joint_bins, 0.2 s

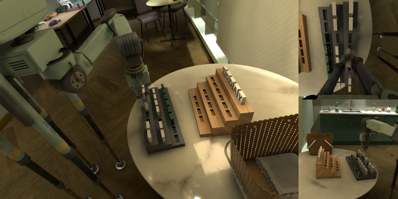R joints -63 104 74 140 69 90 8, 516 -53 897, 0 0 -100, -100 -5 0, 11. Torso joints 618. Base. Camera 596 -577 1346, -9 75 -65, 98 -6 -19

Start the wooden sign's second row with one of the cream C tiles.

129 128 126 102 128 138 154 1 128 128 128 128
